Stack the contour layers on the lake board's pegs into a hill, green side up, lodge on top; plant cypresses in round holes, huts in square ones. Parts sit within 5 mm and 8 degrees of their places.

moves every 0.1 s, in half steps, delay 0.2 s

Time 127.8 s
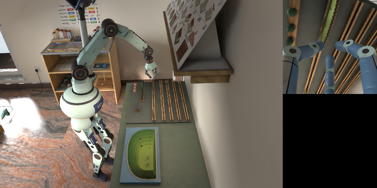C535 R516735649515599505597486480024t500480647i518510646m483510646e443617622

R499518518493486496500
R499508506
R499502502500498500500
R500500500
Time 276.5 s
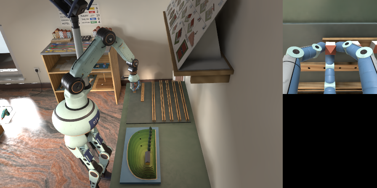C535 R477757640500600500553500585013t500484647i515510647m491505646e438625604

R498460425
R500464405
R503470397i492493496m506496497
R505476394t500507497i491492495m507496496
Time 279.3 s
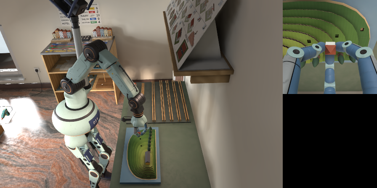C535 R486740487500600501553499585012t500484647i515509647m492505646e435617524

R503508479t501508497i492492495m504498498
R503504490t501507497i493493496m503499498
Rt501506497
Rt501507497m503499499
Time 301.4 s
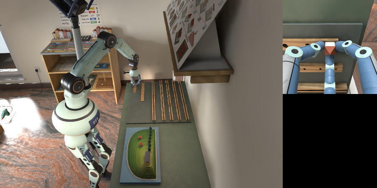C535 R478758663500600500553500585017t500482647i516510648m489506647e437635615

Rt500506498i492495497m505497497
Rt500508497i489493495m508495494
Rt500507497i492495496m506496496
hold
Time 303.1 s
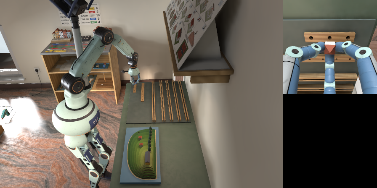C535 R477748650501600500553499585013t500483646i514509647m492505646e434625607

R500486393i490492494m507496496
R501488392t500508497
R501490392
R501492392t500508496
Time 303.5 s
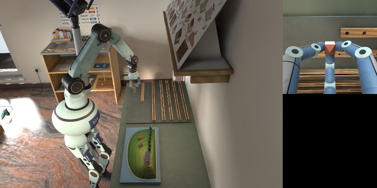C535 R477744623501600501553499585012t500483647i514509647m493504646e433614590

R504494391
R505496394
R504496395
R503498393
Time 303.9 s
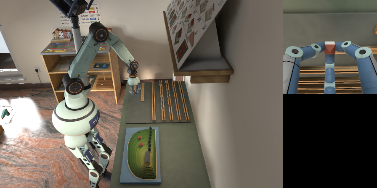C535 R478743602500600501553499585012t500483646i514509647m492504646e432609580

R504500391
R505500394
R506502392497502501500
R506504392
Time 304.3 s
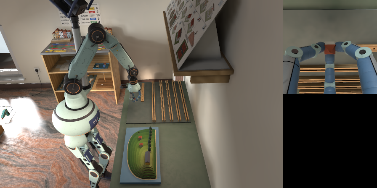C535 R478742578500600501553499585012t500483646i514509647m492504646e432607568

R507504390
R508506393
R508508393
R510510392
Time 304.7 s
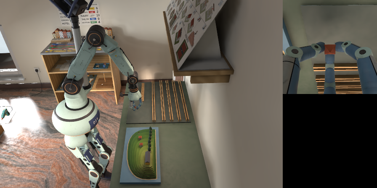C535 R479743554500600501554499584012t500483646i514509647m492504646e432607557

R512512393
R513516396
R510520404
R512520421i491491495m506496497
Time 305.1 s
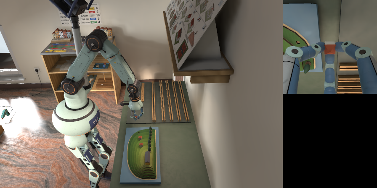C535 R481745531500600501554499584012t500483646i514509647m492504646e434609545

R511518439
R507512460
R505508480t500507497i492492495m504498498
R502504492t500506498i493493496m502499499
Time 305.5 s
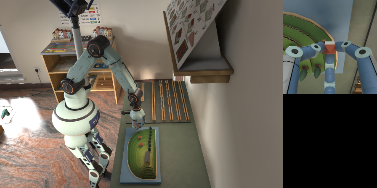C535 R483750514500600500554500584012t500483646i515508647m493504646e438615535

hold
hold
R500500500t500507497
R501504498
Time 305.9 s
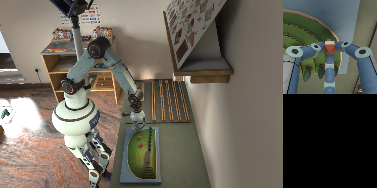C535 R483750513500600500554500584013t500483647i515508647m492504646e438616534

R503506499501500503500
R504508498
R504510498501500503500
R503510499500500504500
R503508499
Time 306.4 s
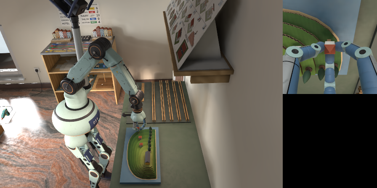C535 R484751512499600500554500584013t500483647i515508647m492504646e440617534

R503510499499502502500
R501510498
R501510498
R500510500
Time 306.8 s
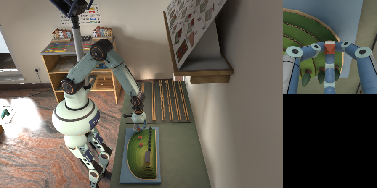C535 R484754512496600500555502584013t500483647i515508647m492504646e442619533

R500510500
R500506500
R500504500
hold
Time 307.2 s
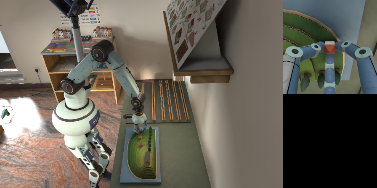C535 R484756512496600500555502584013t500483647i515508647m492504646e443620533

hold
hold
R500500500502500501500t500504498i496496498m501499499
Rt500501500i499500500m501500500
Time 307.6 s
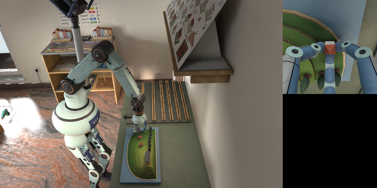C535 R484756512496600500555502584013t500483647i515508647m492504646e443621533

Rt500498500i502501500m498501500
Rt500496500i504502500m496502500
Rt500493500i505502499m489506500
Rt500493500
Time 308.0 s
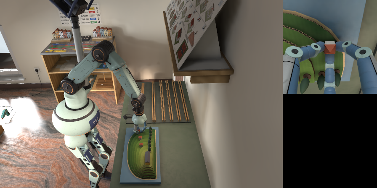C535 R484756512496600501555502584015t500482647i515510648m491505647e443621532

Rt500493500i502501499m493504500
hold
R501498498t500487500i505503500m493504500
R501496498t500486501
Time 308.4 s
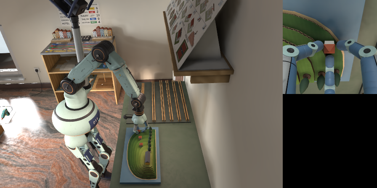C535 R484756512496600501555502584028t500478646i520511647m482510646e443621533

R501486498t500486501
R501476498t500500501
R497460498t500506500
R491446492t500507500
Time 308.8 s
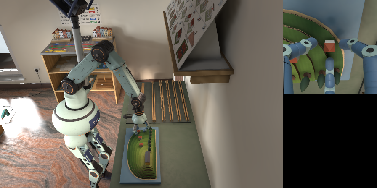C535 R484755512496600501555502584045t500464646i524514647m476514646e443620533

R482436483t500504500
R472428469499498497500
R460428458t500488500i512507500m489507500
R452432448t500477500i520512500m480512500
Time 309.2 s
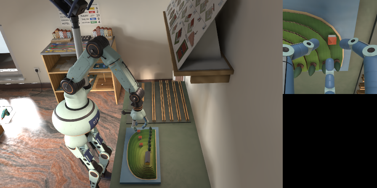C535 R482743510496600500555502584042t500470646i525514647m475514646e435613534

R447434443501500498500
R446436442t500488500
R452444448500498500500
R461452456i502501500
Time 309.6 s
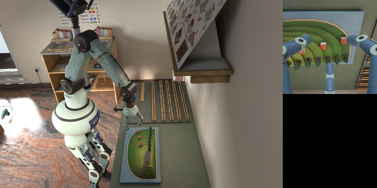C535 R472728499499600501554500584078t500452647i540523647m460523647e421604535

R471462467
R482476483
R492486490
hold
